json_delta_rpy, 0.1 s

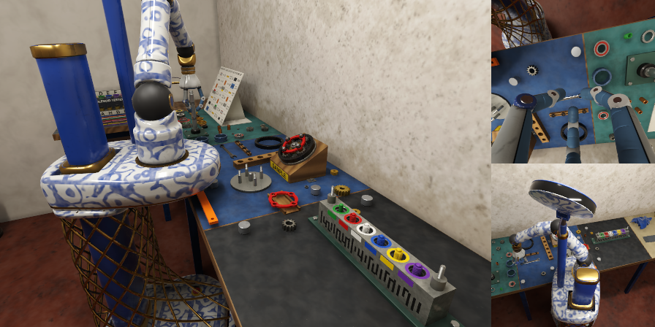R 86 462 209, 0 -2 -100, 35 94 -1, 28, tips 0 -22 146, 19 11 146, -19 11 146. Base. Camera 316 -828 509, 0 91 -41, 100 -1 -4

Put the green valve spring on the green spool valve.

{"arm": {"position": {"x": -24.7, "y": 23.6, "z": 1.8}, "rotation": {"roll": 0.0, "pitch": 0.0, "yaw": -0.4}, "grip": 0.19}}
